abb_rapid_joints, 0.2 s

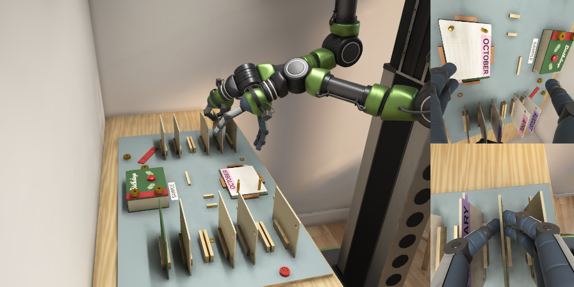R joints -6 -13 98 139 49 11, 440 -318 931, 0 -56 -83, -100 0 0, 0, tips 0 -9 146, 12 8 147, -12 8 148. L joints -48 -11 106 128 54 64, 444 -22 1000, 40 -5 -92, 92 -1 40, 120, tips 0 69 146, 12 -68 147, -12 -68 146. Torso joints 817. Base. Camera 726 867 1484, -21 -85 -48, -97 23 1
T_ROB_R: MoveAbsJ [-5.8,-13.0,97.6,139.0,49.2,10.6], vmax, fine, tool0;
T_ROB_R: g_MoveTo 0.0;
T_ROB_R: Set_thumb [0.0,-8.7,146.3];
T_ROB_R: Set_index [11.5,8.2,147.3];
T_ROB_R: Set_middle [-11.5,8.1,147.5];
T_ROB_L: MoveAbsJ [-47.9,-10.7,105.8,128.2,54.0,63.7], vmax, fine, tool0;
T_ROB_L: g_MoveTo 120.1;
T_ROB_L: Set_thumb [0.0,69.1,145.7];
T_ROB_L: Set_index [11.5,-68.3,146.8];
T_ROB_L: Set_middle [-11.5,-67.9,146.4];
Set_torso [817.1];
Set_base [0.0,0.0,0.0];

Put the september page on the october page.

T_ROB_R: MoveAbsJ [-5.8,-13.2,98.7,139.5,49.9,9.8], vmax, fine, tool0;
T_ROB_R: Set_thumb [0.0,9.0,135.7];
T_ROB_R: Set_index [11.5,-5.4,140.2];
T_ROB_R: Set_middle [-11.5,-5.4,140.0];
T_ROB_L: MoveAbsJ [-51.9,-9.8,103.4,113.7,50.4,76.3], vmax, fine, tool0;
T_ROB_L: Set_index [11.5,-68.3,146.9];
T_ROB_L: Set_middle [-11.5,-68.0,146.3];
Set_base [0.2,0.1,0.0];
